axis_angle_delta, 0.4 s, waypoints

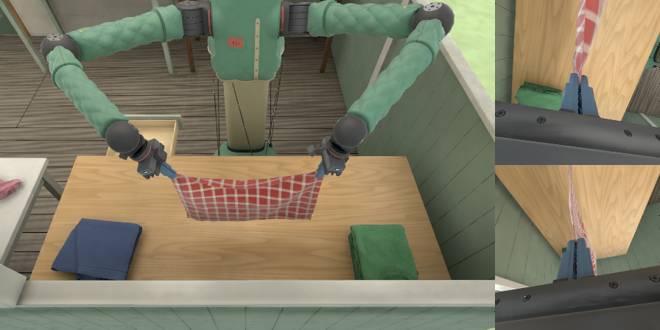R 831 -239 1271, 0 47 -88, -100 -1 0, 2. L 829 238 1273, 0 -21 -98, -100 -1 0, 2. Base. Camera 1388 1 2116, -57 0 -82, 0 100 1

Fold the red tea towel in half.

right position: 0.1 0.2 0.0; rotation: -0.98 0.20 -0.08 0.1; gripper: 0.0
left position: 0.0 0.0 0.0; rotation: -0.76 -0.02 -0.65 0.2; gripper: 0.0
base: 0.0 0.0 0.0
